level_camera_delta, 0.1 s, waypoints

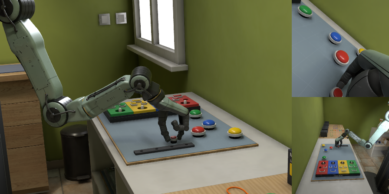R 76 535 1581, 0 100 0, 94 0 34, 14, tips 19 31 149, 21 76 150, 8 53 89, -13 49 79. Base. Camera 572, -1 24 97, 100 5 0

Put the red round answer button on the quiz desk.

R500500500500500500486t501512497i502489497m500499496r500500496 B500500500
